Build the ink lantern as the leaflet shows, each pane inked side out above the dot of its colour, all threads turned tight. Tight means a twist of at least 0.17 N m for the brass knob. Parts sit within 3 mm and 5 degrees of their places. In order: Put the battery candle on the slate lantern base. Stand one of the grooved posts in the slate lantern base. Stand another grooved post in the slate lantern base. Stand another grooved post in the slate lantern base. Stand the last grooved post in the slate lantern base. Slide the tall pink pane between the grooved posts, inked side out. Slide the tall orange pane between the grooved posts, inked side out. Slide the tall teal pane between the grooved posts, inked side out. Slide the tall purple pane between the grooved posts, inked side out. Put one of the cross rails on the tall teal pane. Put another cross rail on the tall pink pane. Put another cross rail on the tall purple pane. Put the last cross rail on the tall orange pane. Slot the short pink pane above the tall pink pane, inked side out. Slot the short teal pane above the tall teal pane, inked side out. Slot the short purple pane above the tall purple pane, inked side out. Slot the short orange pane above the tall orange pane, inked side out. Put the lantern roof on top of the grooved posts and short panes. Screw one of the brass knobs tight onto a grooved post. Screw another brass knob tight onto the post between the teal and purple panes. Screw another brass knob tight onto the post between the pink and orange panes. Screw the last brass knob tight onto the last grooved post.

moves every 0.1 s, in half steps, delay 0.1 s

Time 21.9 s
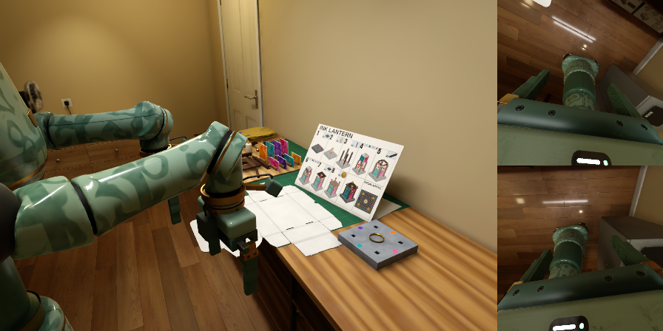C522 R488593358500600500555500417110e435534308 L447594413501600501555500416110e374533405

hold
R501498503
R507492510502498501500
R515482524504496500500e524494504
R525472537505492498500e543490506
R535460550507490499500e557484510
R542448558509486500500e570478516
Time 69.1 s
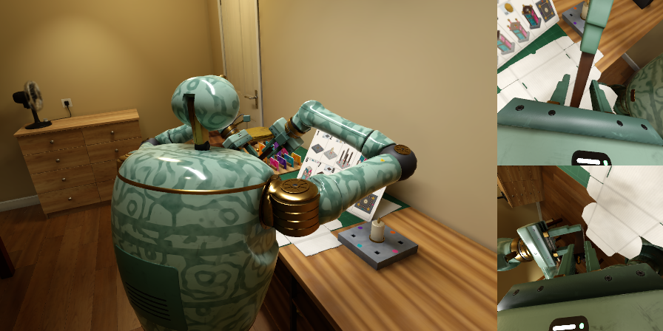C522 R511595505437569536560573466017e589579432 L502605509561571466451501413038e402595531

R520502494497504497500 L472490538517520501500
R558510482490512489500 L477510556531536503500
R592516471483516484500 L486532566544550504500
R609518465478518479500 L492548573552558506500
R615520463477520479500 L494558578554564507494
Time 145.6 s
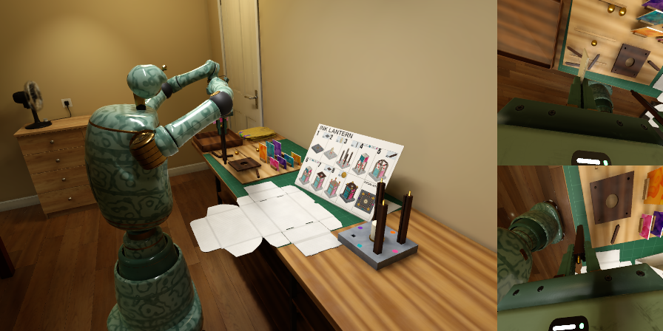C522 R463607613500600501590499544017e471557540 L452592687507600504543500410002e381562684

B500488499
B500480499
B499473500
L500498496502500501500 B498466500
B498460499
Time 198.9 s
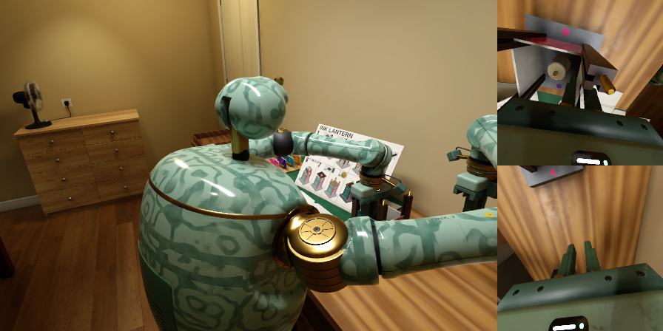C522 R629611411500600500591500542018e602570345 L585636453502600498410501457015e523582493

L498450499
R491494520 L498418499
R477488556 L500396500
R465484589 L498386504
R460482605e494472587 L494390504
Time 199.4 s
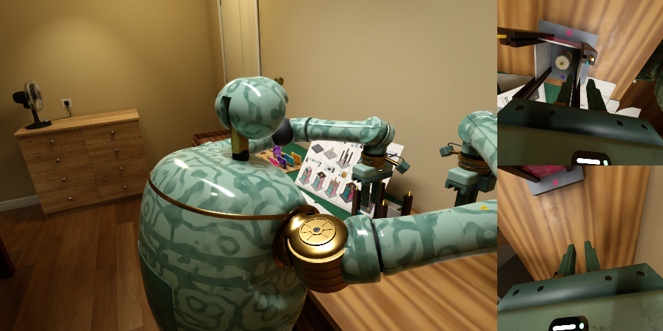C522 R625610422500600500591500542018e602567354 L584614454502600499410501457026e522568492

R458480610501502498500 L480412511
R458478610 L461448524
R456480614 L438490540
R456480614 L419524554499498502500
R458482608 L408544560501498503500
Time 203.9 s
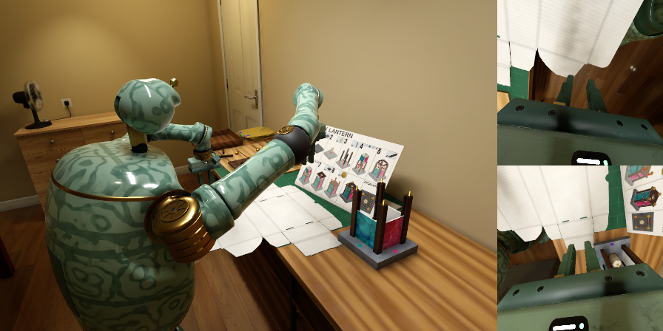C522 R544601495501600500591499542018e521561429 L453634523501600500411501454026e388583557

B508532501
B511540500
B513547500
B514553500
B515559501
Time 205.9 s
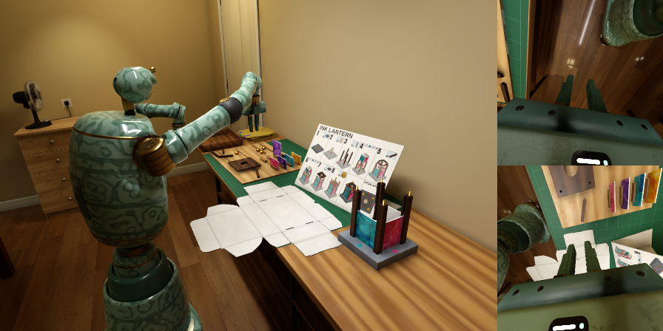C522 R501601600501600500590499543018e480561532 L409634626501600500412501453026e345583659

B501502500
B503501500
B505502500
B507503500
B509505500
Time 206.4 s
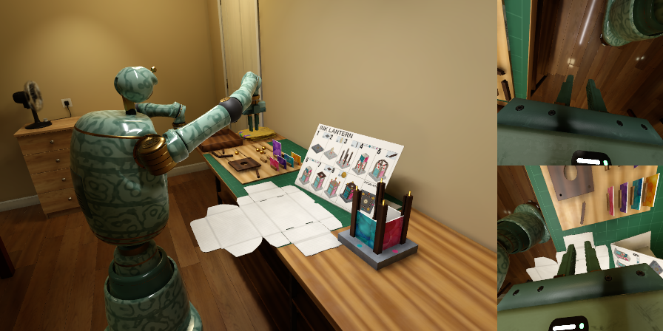C522 R502601602501600500590499543018e480562534 L411634628501600500412501453026e346583661

B510506500
B512506500
B515507500
B516508500
B517509500
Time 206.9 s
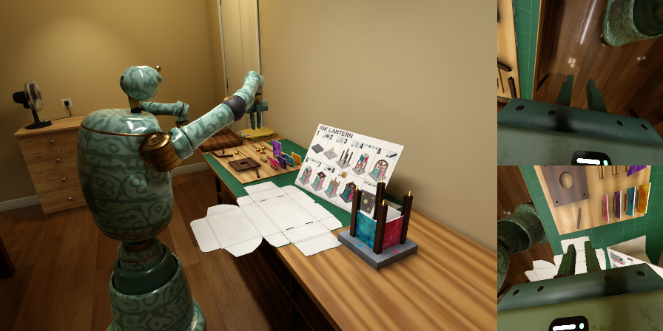C522 R506601609501600500590499543018e484561541 L414634635501600500412501453026e349583668

B519510500
B521511500
B522511501
B522512501
B523512500
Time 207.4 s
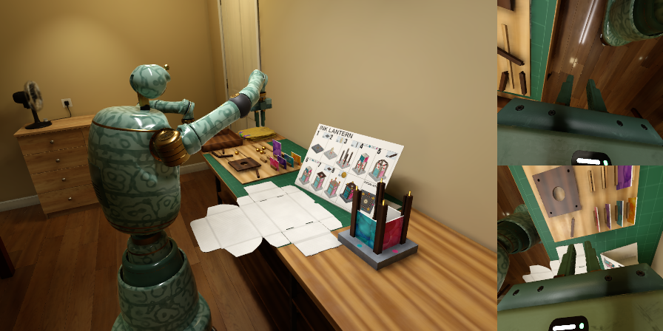C522 R511602620501600500590499543018e489562553 L419634646501600500412501453026e354583679

B524512500
L500500500 B524512500
B524513500
B524513501
B525513501
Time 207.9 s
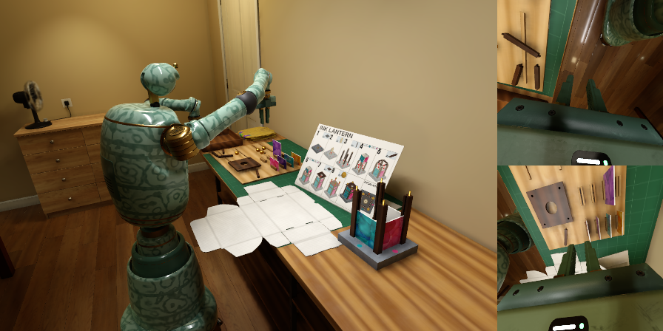C522 R517601633501600500590499543018e495561566 L425634660501600500412501453026e360583692

B524513500
B524512500
B523512500
B522511500
B521511500
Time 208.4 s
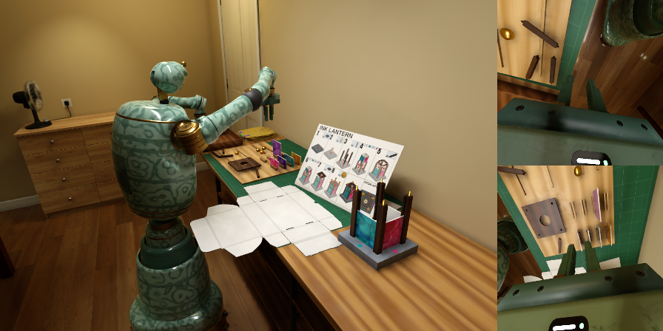C522 R523601646501600500590499543018e501561578 L431634672501600500412501452026e366583705

B520511501
B518510501
B517509500
B515508500
B514507500
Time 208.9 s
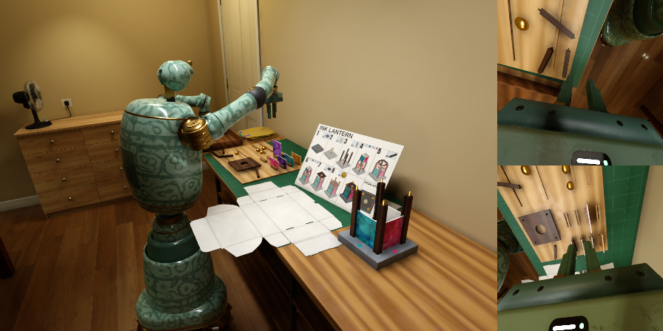C522 R527601656501600500590499543018e506561588 L436634682501600500412501452026e371583715

B512506500
B510505500
B508504500
B506503500
B504502500
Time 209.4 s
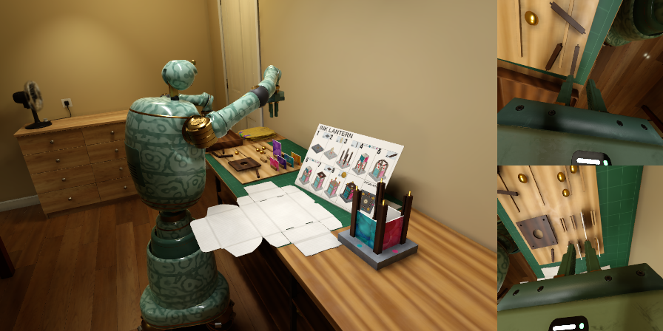C522 R530601661501600500590499543018e508561593 L438634687501600500412501452026e373583720

hold
hold
hold
L505532498
L514564498
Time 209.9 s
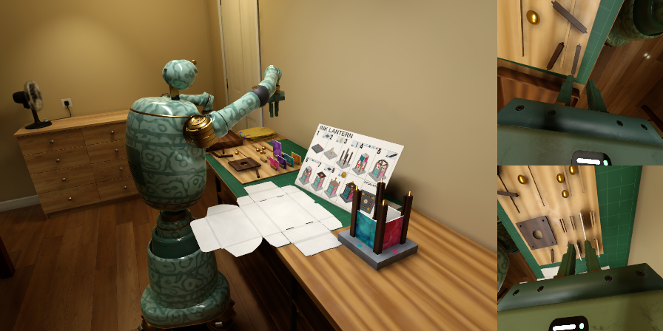C522 R530601662501600500590499543018e509561594 L439637687501600500412501452026e374585720

L517576497500502500500
L515570496501502498500
L511554496
L505534498
L503516499
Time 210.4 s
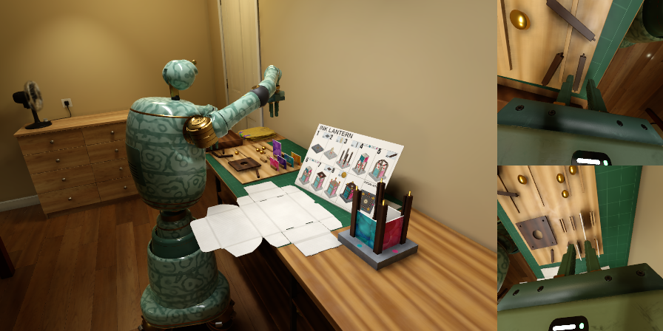C522 R530601662501600500590499543018e509561594 L442653687501600500412501453026e378593720

hold
hold
hold
L499520502498502499500
L501540503
L501540503
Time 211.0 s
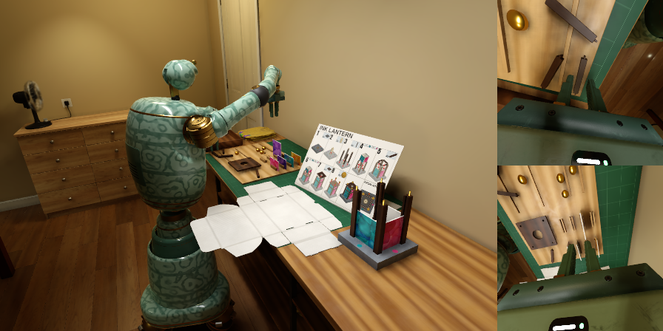C522 R530601662501600500590499543018e509562594 L443656687502600499411501454026e377596720

L500528500
hold
L499504497
hold
L500500500500500500474
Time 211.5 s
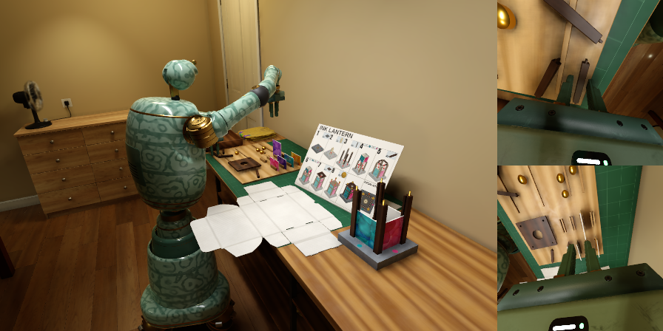C522 R530601662501600500590499543018e509561594 L443661687502600499411501454026e377598719

hold
hold
hold
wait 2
R504544495 L505470504
R510588493500502500500 L512440512498500499500
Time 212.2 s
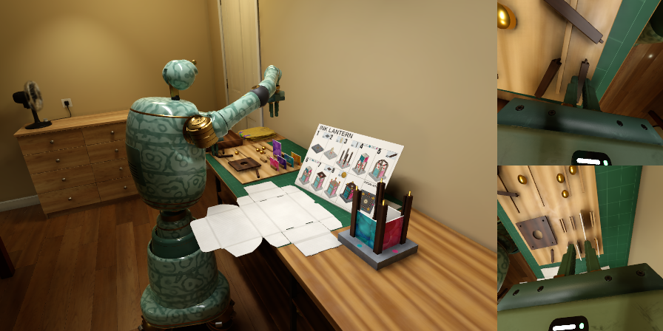C522 R530605661501600500590499543018e510563593 L443659688502600499411501454011e377597720

R515612491 L524418519496500498500
R513606490 L530410526496502498500
R508582492501500498500 L534404532496502498500
R504554495 L536404533496502500500
R503526497 L536402533496502500500
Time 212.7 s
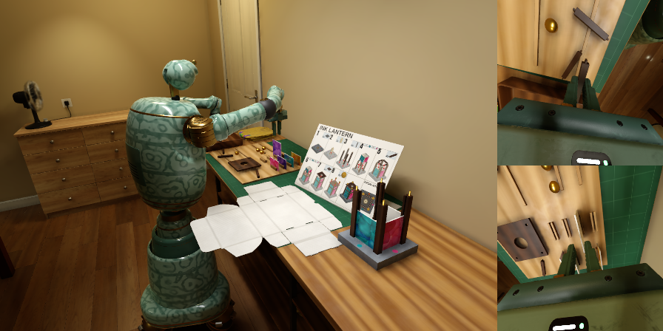C522 R533629660502600500591498542018e516576589 L451636695503600496411501455011e381586721

R501508498 L536402533496502498500
L533410530496502498500
L530422526496500498500
L522442521
L514462513499500497500
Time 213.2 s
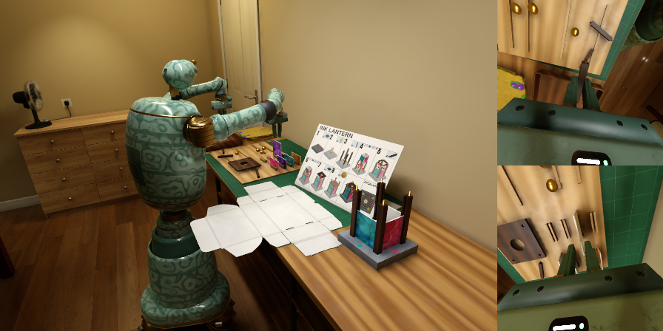C522 R534630660502600500591498542018e516577589 L459614703504600492410500456011e387575719

L506480507
hold
hold
hold
hold
R497516501
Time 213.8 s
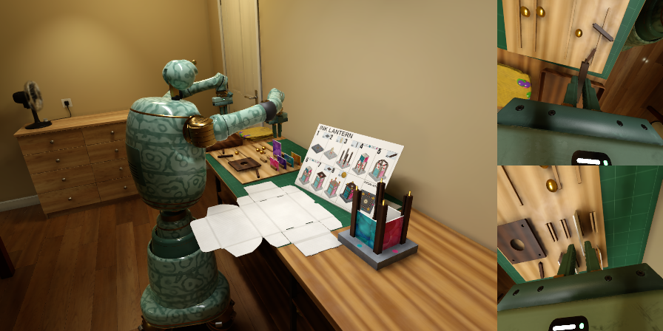C522 R534630660502600500591498542018e516577589 L460611704505600492410501456011e388574719

R498534505501500503500
R498544504
R499542502
R500532500
R498520499
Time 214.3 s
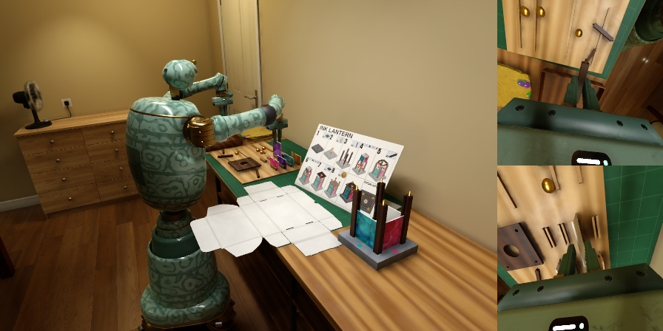C522 R534640661500600500591500542018e516583590 L460611704505600492410501456011e388574719

R498510499
hold
hold
R501498498500500500482
Re499492502
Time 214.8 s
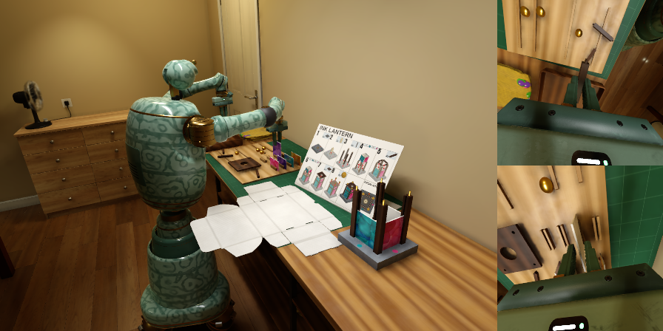C522 R533641661500600500591499542016e516584590 L460611704505600492410501456011e388574719

hold
hold
R498500499
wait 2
R498466499500502500500
R494432499500510500500
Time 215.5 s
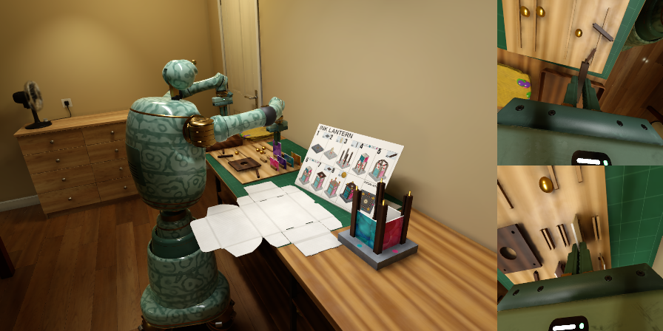C522 R533641661500600500591500542002e516582590 L460611704505600492410501456011e388574719

R483406499501528498500
R473402497501546498500
R464400497503564499500
R456402496503578499500
R452404494503584499500e475412491 Le500500500
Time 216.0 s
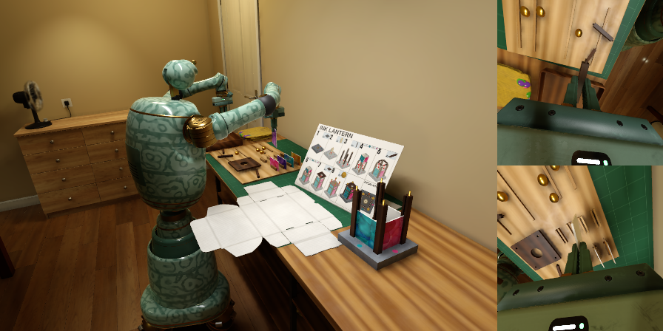C522 R527617660503600502600497504002e514564587 L460611704505600492410501456011e388574719

R452404494503584499500
R451404496504584500500e468428494
R453404497504584500500e469444497
R455408498504580500500e470456504
R458414497504574500500e472464503
